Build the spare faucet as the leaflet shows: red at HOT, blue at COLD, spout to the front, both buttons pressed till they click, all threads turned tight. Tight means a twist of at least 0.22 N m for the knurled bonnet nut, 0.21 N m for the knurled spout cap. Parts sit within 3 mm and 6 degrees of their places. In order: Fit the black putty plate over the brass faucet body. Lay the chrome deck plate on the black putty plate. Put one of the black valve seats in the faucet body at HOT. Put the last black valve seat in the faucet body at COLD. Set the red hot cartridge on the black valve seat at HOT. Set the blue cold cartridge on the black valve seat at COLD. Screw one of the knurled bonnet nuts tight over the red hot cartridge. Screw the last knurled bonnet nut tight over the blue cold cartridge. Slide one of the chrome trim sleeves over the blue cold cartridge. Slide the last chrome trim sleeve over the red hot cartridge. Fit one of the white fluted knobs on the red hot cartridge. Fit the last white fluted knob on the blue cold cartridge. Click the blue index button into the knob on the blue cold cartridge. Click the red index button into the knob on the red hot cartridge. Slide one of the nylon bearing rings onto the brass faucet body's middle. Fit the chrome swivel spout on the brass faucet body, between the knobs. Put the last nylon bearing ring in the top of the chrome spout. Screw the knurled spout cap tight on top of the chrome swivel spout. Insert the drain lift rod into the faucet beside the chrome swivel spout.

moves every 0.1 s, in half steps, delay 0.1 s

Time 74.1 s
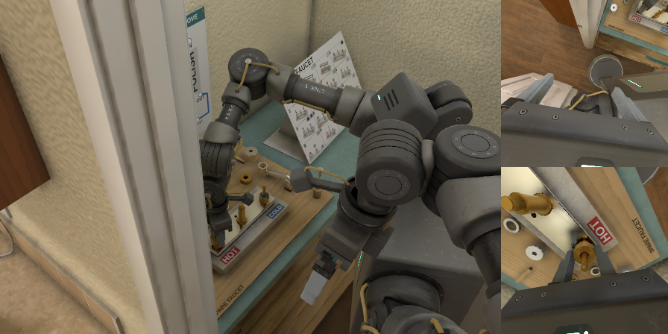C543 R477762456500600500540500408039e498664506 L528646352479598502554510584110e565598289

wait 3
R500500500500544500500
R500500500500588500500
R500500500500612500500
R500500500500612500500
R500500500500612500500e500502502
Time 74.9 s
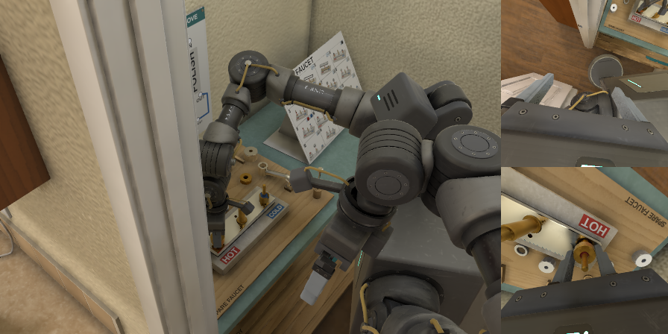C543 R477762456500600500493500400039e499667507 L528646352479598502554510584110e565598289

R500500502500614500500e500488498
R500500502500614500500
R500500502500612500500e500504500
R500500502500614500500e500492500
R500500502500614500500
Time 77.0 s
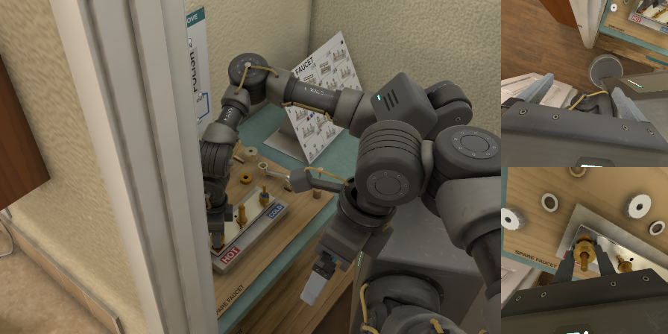C543 R477762456500600500497500600039e498668507 L528646352479598502554510584110e565598289

hold
hold
hold
hold
R500500498500474500500
R500500498500432500500
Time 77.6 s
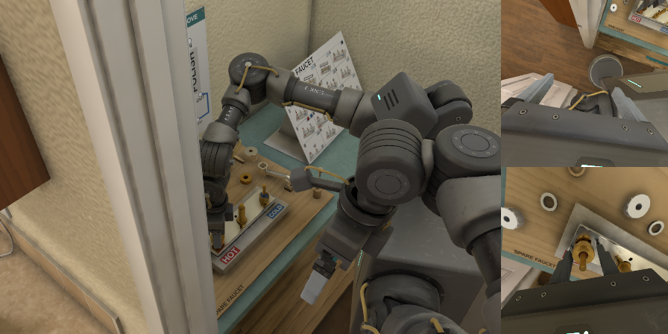C543 R477762457500600500497500600046e499668507 L528645352479598502554510584110e565598289

R500498498500396500500
R500498500500382500500e499478490
R500500500500380500500
R500500500500380500500
R500500500500380500500e500478494
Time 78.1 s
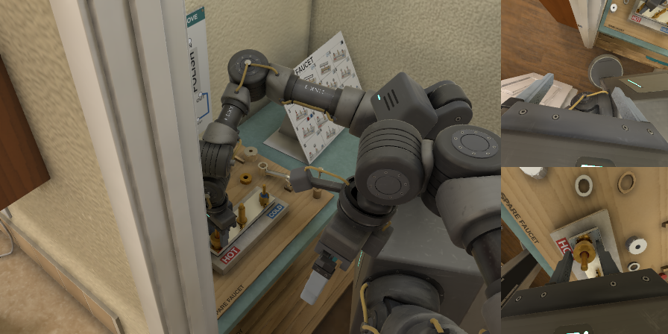C543 R477762456500600501426500567046e498664506 L528646352479598502554510584110e565598289

R500500502500382500500
R500500500500382500500
R500500498500382500500e500476492
R500498500500380500500
R500498500500380500500
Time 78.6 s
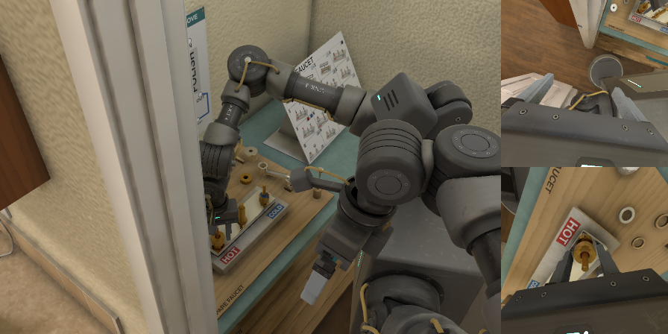C543 R477762456500600500404500471046e498660503 L528645352479598502554510584110e565598289

R500500500500380500500e501478490
R500500500500382500500
R500500500498382500500
R500500500498380500500e502492500
R500500500500382500500
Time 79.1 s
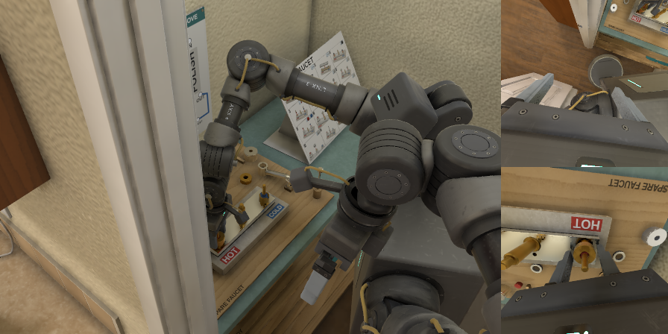C543 R477762456500600500475500403046e498655500 L528646352479598502554510584110e565598289

R500500500500382500500
R500500500500380500500e500502502
R500500500500382500500
R502500500500380500500
R500498500500380500500e500502502
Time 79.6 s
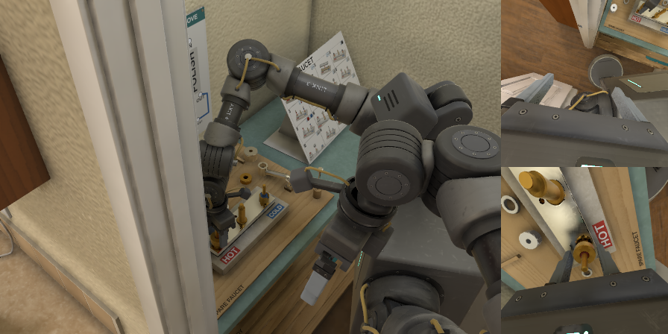C543 R477762456500600500570500428046e498654500 L528646352479598502554510584110e565598289

R500498500500382500500
R500500500498382500500e500506502
R500500500500382500500e500502502
R502500500500382500500
R500500500500382500500
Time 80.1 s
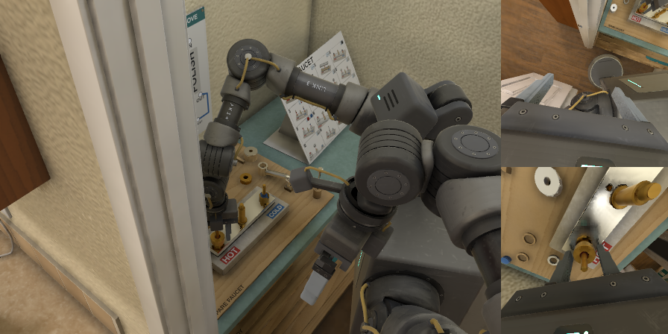C543 R477762456500600500597500523046e498654500 L528646352479598502554510584110e565598289

R500500500500380500500
R500500500500406500500
R500500500500450500500
hold
hold
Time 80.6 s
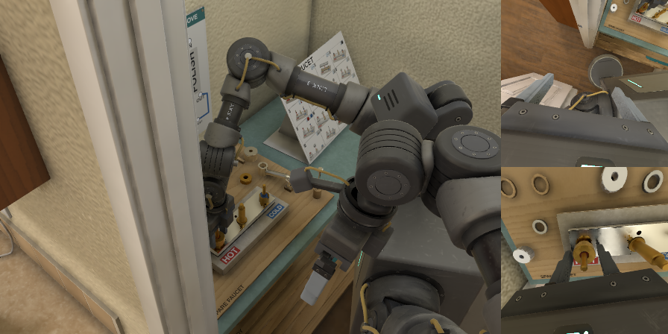C543 R477762456500600500549500587046e498651498 L528646352479598502554510584110e565598289

R500500500500500500487
hold
hold
hold
R502498500500526500500
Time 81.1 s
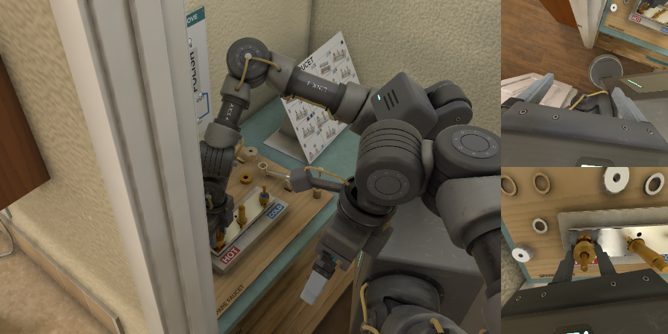C543 R477762456500600500548500588039e498651497 L528646352479598502554510584110e565598289

R502498500500568500500
R500500500500604500490e501514514
R500500500500618500500
R500500500500620500500
R500498500500618500500
